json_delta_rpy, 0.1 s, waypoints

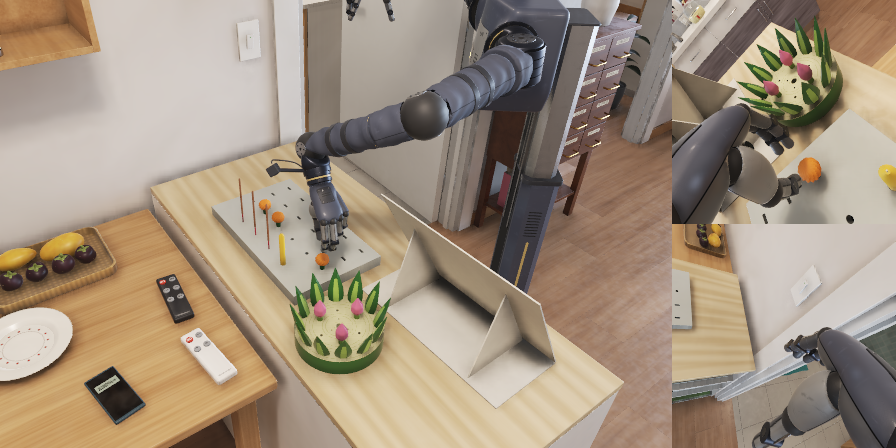R 403 -181 455, 0 0 -100, 100 0 0, 96, tips 15 -12 123, 21 106 124, 4 106 125, -13 107 122, -28 104 102. L 492 436 117, 0 1 -100, 46 -89 -1, 30, tips 15 -25 124, 24 -70 125, 7 -70 125, -10 -40 66, -22 -39 59. Base. Camera 412 1485 959, 4 -80 -60, -100 -6 2

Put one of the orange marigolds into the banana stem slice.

{"right": {"position": {"x": -0.7, "y": 0.9, "z": 0.3}, "thumb": {"thumb_x": 0.0, "thumb_y": 0.1, "thumb_z": 0.0}}, "left": {"position": {"x": 0.3, "y": -2.2, "z": -8.9}, "rotation": {"roll": -0.2, "pitch": -0.2, "yaw": -0.1}, "grip": 0.31, "thumb": {"thumb_x": 0.1, "thumb_y": 0.2, "thumb_z": 0.0}, "index": {"index_x": 0.0, "index_y": 0.9, "index_z": 0.0}, "middle": {"middle_x": 0.0, "middle_y": -0.5, "middle_z": 0.0}, "ring": {"ring_x": 0.0, "ring_y": -0.1, "ring_z": -0.5}, "little": {"little_x": 0.2, "little_y": 0.0, "little_z": -0.4}}}
